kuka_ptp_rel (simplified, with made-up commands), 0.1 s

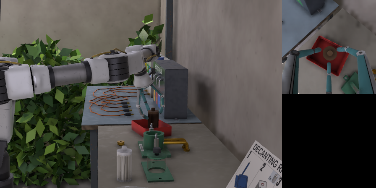R joints 101 -9 -89 55 -96 72 -35, 642 294 945, 30 25 -92, 20 -96 -19, 64, tips 0 -38 199, 34 19 199, -33 19 199. Torso joints 280. Camera 263 -1552 1377, 17 97 -18, 98 -18 0

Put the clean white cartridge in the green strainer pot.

GRIP(66.0)
